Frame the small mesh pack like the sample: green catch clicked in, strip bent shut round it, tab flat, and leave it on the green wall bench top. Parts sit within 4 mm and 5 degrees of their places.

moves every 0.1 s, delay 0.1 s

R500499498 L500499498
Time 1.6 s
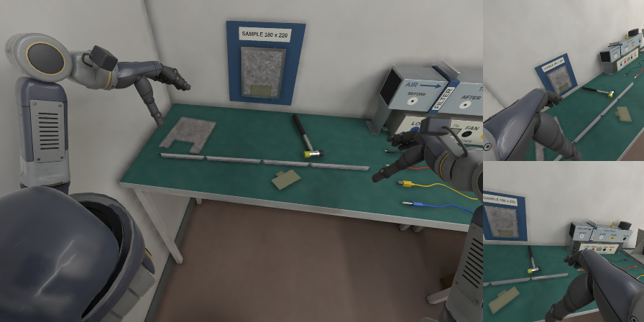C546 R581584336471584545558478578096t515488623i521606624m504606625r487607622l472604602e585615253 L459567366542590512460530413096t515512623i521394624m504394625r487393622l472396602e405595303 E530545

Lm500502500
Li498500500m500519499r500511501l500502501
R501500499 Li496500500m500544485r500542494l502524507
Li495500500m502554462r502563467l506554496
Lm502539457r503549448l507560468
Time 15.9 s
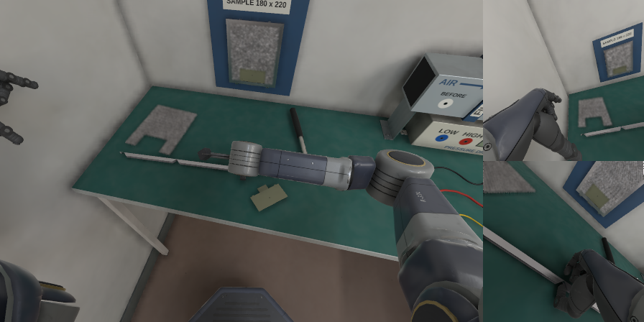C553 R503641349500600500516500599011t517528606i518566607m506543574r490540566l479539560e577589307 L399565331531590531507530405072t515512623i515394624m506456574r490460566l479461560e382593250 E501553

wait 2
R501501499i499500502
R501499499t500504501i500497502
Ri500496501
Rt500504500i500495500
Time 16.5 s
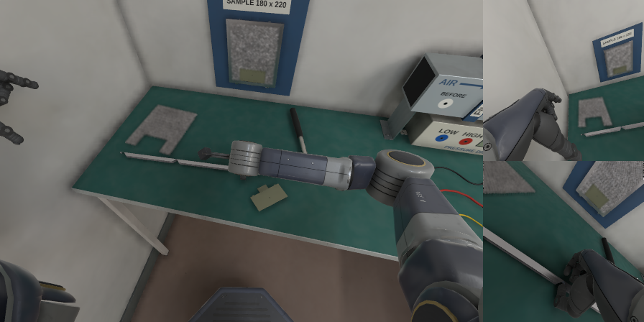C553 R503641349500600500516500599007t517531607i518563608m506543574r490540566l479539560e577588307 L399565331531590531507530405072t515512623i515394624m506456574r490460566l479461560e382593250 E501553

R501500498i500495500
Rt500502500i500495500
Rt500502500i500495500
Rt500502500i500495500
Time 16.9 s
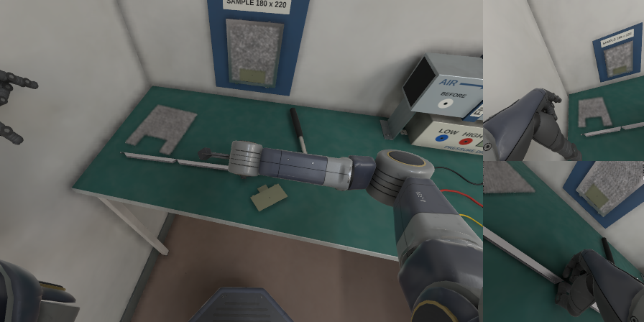C553 R503641349500600500516500599001t517534607i518558608m506543574r490540566l479539560e577588307 L399565331531590531507530405072t515512623i515394624m506456574r490460566l479461560e382593250 E501553

Rt500503500i500495500
Rt500503500i500495500
Rt500503500i500496500
Rt500503500
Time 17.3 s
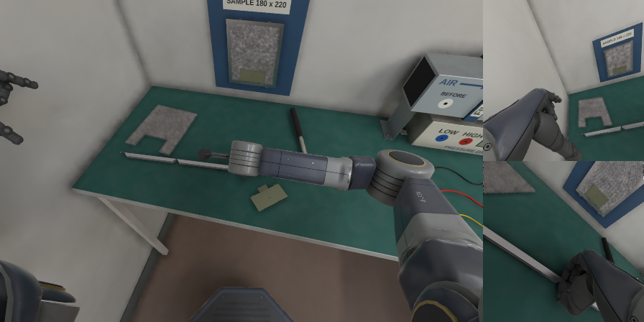C553 R503641349500600500516500599000t517537607i519553608m506543574r490540566l479539560e577588307 L399565331531590531507530405072t515512623i515394624m506456574r490460566l479461560e382593250 E501553

Rt501501498i501497498r500500499l500500499
Rt501506495i502493495m500500497r500500497l501500498
Rt502511492i503488492l501500497
Rt501512492m500500497r500500497
R501497499t501514492i501488492m500500497r500500497l501500497
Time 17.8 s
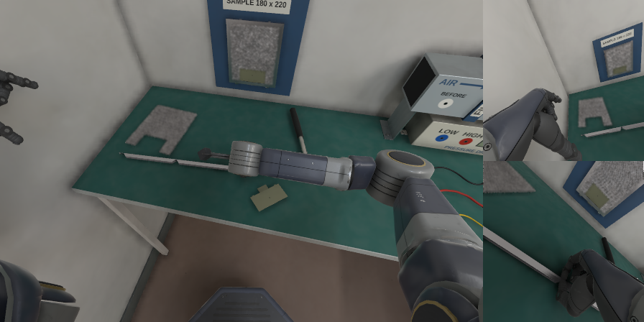C553 R503641349500600500516500599000t518537606i520552607m506543571r490540564l479539557e577588307 L399565331531590531507530405072t515512623i515394624m506456574r490460566l479461560e382593250 E501553

R501494499m500500497r500500497
R501488499m500500497r500500497l500500498
R500485499t501510495i502490494m500500497r500500497l500500498
R500490499t500506497i501493496m500500497l500501498
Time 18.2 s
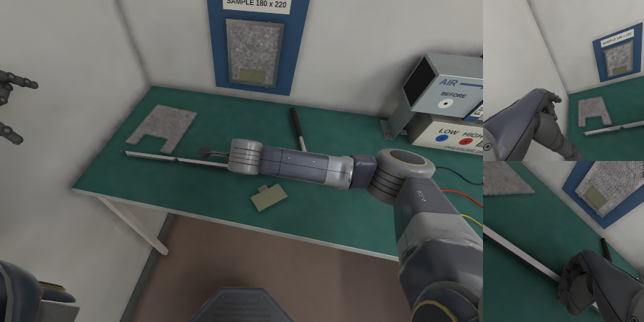C553 R503637349500600500516500599000t518539605i520551607m507544568r490540560l479539555e577587308 L399565331531590531507530405072t515512623i515394624m506456574r490460566l479461560e382593250 E501553

Rt501504498i501494496m500500497r500501498l500501498
R501499499m500500497l500501498
Rt501506497i502492495m500501498r500501499
Rt501508496i502491494r499501499l500501499
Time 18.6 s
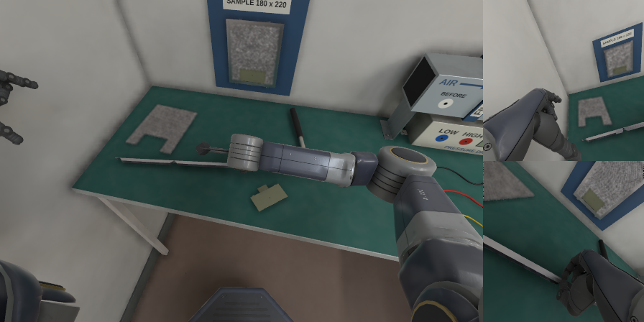C553 R503636349500600500516500599000t518539605i519551608m507544564r490541558l479540552e577587308 L399565331531590531507530405072t515512623i515394624m506456574r490460566l479461560e382593250 E501553

Rt501509495i502490493m500501499
R500492499500499500500t502511494i503488492r500501499l500501499e500493503
R497480498500497500500t502512494i503488491r500502499e500489505
R493475496500493500500e500486506
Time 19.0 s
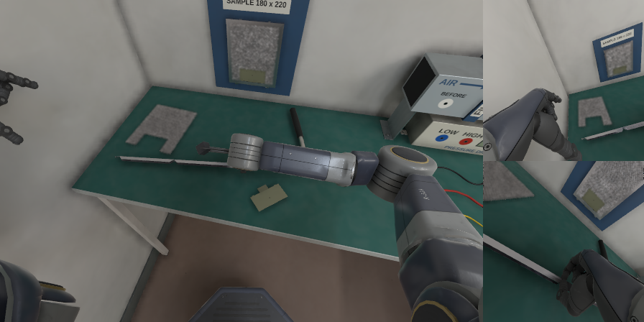C553 R503633349500600500515500599000t517539605i519551608m507545563r490542556l478541551e577584309 L399565331531590531507530405072t515512623i515394624m506456574r490460566l479461560e382593250 E501553

R489479495500489500500t502510495i503489492
R486487493500485500500t501506497i502493495r500501499
R484494491500483500500t501504498i501494496
R483498490500482501500
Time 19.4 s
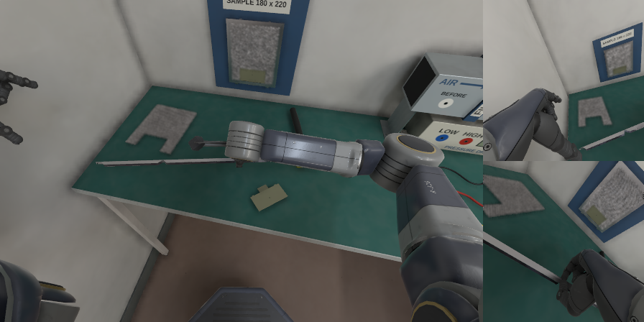C553 R497626347501600500496500600000t518538605i519551608m507545562r490543556l478542551e577581311 L399565331531590531507530405072t515512623i515394624m506456574r490460566l479461560e382593250 E501553

R483499489500481501500
R485500489500481500500e502497500
R487500489500482500500e503497500
R488499489500482501500e504497500
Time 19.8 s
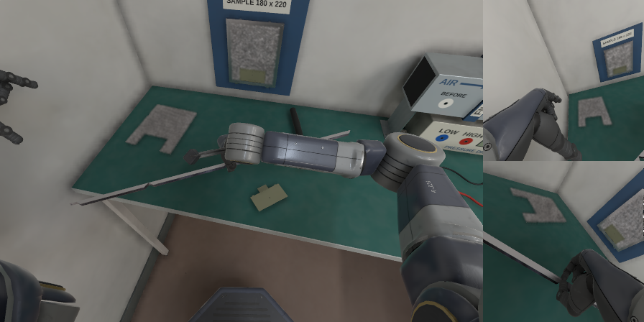C553 R490626343501600500471500596000t518538605i519551608m507545562r490544555l478542551e577580311 L399565331531590531507530405072t515512623i515394624m506456574r490460566l479461560e382593250 E501553

R488499488500482501500e503497500
R488499488500482500500
R488500489500481500500
R487500491500481501500
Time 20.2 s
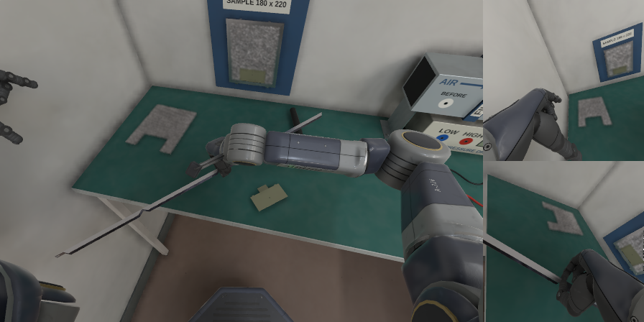C553 R484626338501600500443500582000t518538605i519551608m507545562r490544555l478542551e578579311 L399565331531590531507530405072t515512623i515394624m506456574r490460566l479461560e382593250 E501553

R485499492500482501500
R483499493500482500500
R482499493500481500500e491494505
R482499494500482501500e490494505
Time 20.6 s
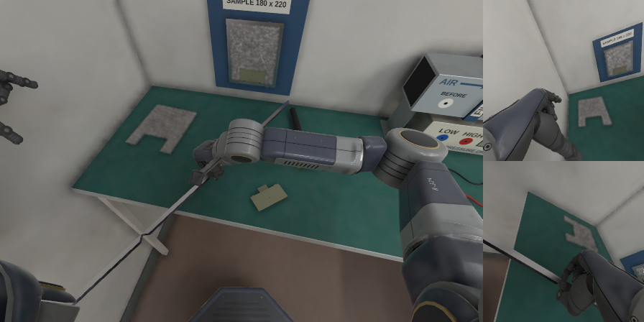C553 R476626335501600500422500562000t518538605i519551608m507545562r490544555l478542551e575577312 L399565331531590531507530405072t515512623i515394624m506456574r490460566l479461560e382593250 E501553

R482499494500482501500
R483499495500481500500
R483499495500481500500
R485499497500482501500
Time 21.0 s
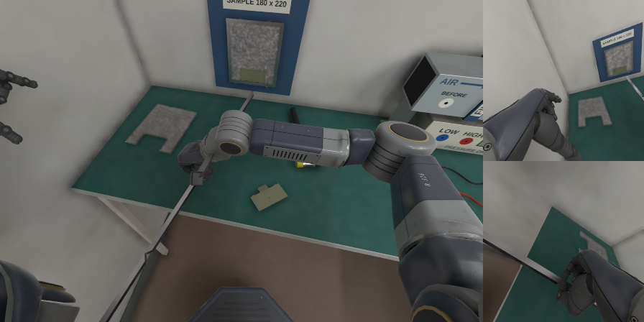C553 R468626333501600500407501537000t518538605i519551608m507545562r490544555l478542551e569576314 L399565331531590531507530405072t515512623i515394624m506456574r490460566l479461560e382593250 E501553

R487499500501482501500t501504499
R488499503501481500500i502494495
R490500506500481500500t501505498i502493494
R493500507500481500500t501507497i501492494e483502501
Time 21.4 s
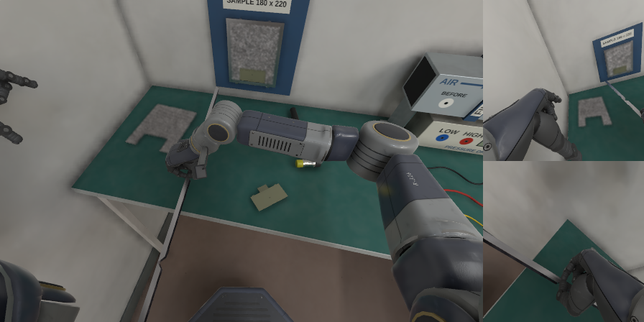C553 R462625334500600500400500509000t518538606i522550607m507545562r490544555l478542551e562578315 L399565331531590531507530405072t515512623i515394624m506456574r490460566l479461560e382593250 E501553

R496499506500481501500e484500501
R501499504501482501500t502509496i502491493
R506499499501482500500t502510495i503490492
R509499495500481500500
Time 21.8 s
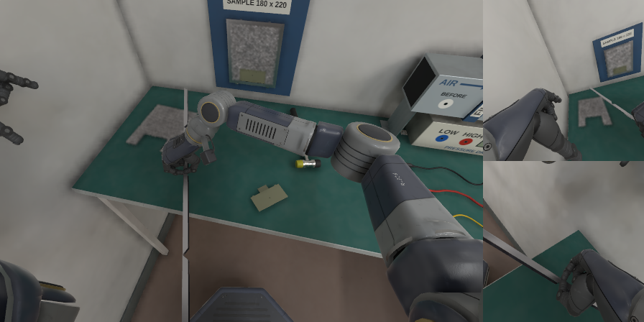C553 R461626336500600500402500481000t518538606i519550607m507545562r490544555l478542551e557579315 L399565331531590531507530405072t515512623i515394624m506456574r490460566l479461560e382593250 E501553

R512499491500481500500i502489492
R515500489501482500500t501511495
R516500487500482500500
R516499486500481500500e501498501
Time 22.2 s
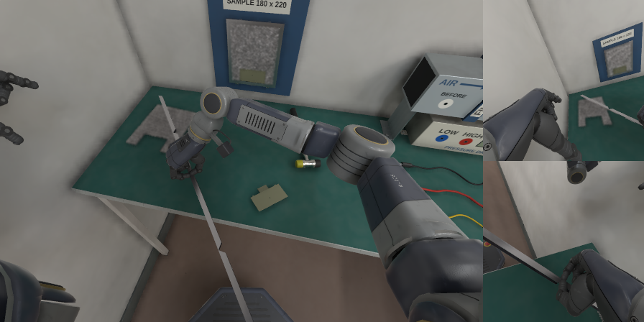C553 R466626332499600501411500454000t518538606i520550607m507545562r490544555l478542551e557580314 L399565331531590531507530405072t515512623i515394624m506456574r490460566l479461560e382593250 E501553

R516499485500481500500
R515499484500482499500
R515500483500482499500
R513504484500483500500
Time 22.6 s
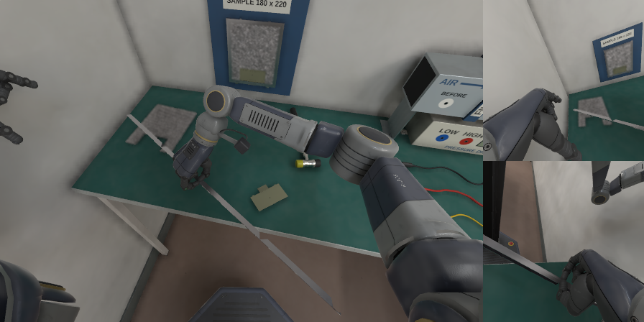C553 R472626326500600500428500431000t518539606i520550607m507545562r490544555l478542551e558580315 L399565331531590531507530405072t515512623i515394624m506456574r490460566l479461560e382593250 E501553

R510510487500486500500
R507518490500490500500t502511494i502488491
R505527493500494499500e497509497
R503528495500497499500e496509497
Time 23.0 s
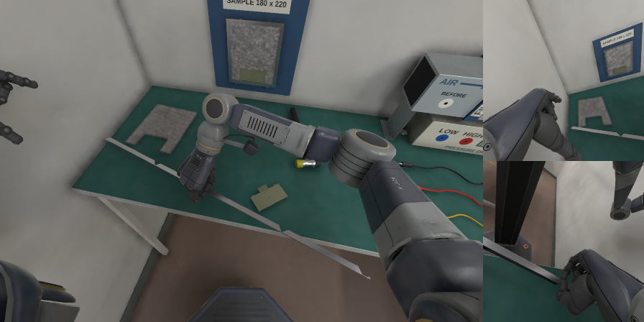C553 R476632321499600500442500418000t517538606i520550607m507545562r490544555l478542551e558583313 L399565331531590531507530405072t515512623i515394624m506456574r490460566l479461560e382593250 E501553

R502522497500498500500e497508497
R501514498
hold
hold
